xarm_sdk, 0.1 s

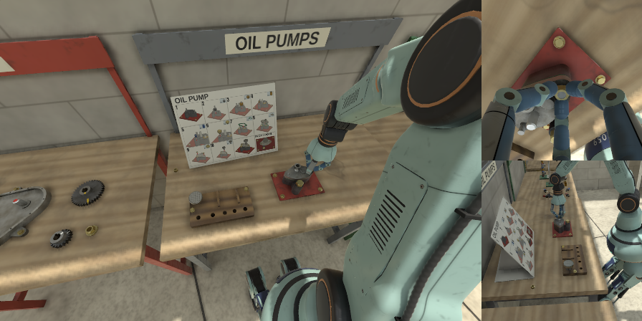R 351 -175 82, 0 0 -100, -99 -13 0, 13, tips 0 -15 146, 13 7 146, -13 7 146. Base. Camera 46 191 633, 59 -16 -79, -25 -97 0
arm.set_servo_cartesian([351.0, -175.4, 82.1, -179.9, 0.0, -82.7])
arm.set_gripper_position(79)
arm.move_thumb(0.0, -14.5, 146.2)
arm.move_index(12.6, 7.0, 146.4)
arm.move_middle(-12.9, 7.2, 146.2)
base.move(0.0, 0.0, 0.0)

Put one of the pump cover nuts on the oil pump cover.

arm.set_servo_cartesian([351.0, -175.4, 82.1, -179.9, 0.0, -92.5])
arm.set_gripper_position(65)
